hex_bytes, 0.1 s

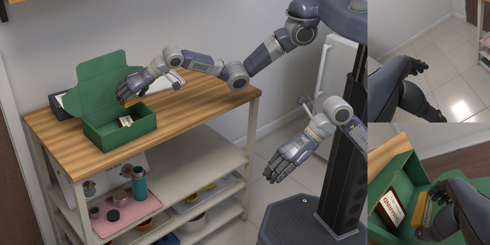R -220 860 1378, -42 84 34, -77 -13 -62, 68, tips 15 7 125, 21 91 126, 4 88 125, -12 85 121, -27 87 109. L 276 858 968, -15 97 17, 85 3 53, 96, tips 15 12 123, 21 -106 124, 4 -106 125, -13 -107 122, -28 -104 102. Base. Camera 994, -1 58 82, 100 2 0

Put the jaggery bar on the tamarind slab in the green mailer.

81E84284980D8227FB725800800800800800800800800800800800800800800800800800800800800800000800800800800800800800800800800800800800800800800800800
